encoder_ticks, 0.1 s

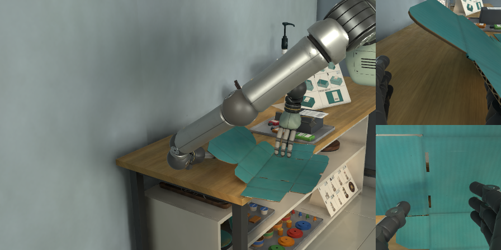R joints 70 34 -105 108 -63 -28 52, 430 -118 802, 11 7 -99, -29 96 4, 83, tips 0 -50 146, 23 51 147, 0 51 148, -23 54 147. L joints 46 27 -70 39 -30 51 109, 653 114 817, 30 -92 -26, -95 -29 -10, 126, tips 0 76 145, 23 -74 147, 0 -74 147, -23 -74 147. Torso joints 806. Base. Camera -365 1400 1473, 61 -73 -32, -77 -63 -4
2846,2436,850,3274,1336,1727,2638,83,0,-50,146,23,51,147,0,51,148,-23,54,147,2568,2357,1250,2490,1707,2628,3291,126,0,76,145,23,-74,147,0,-74,147,-23,-74,147,806,0,0,2048

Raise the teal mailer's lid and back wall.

2890,2482,808,3310,1307,1767,2398,103,0,-61,145,23,60,147,0,59,147,-23,59,147,2568,2356,1249,2487,1708,2629,3291,126,0,75,145,23,-74,147,0,-74,147,-23,-74,147,806,0,0,2048
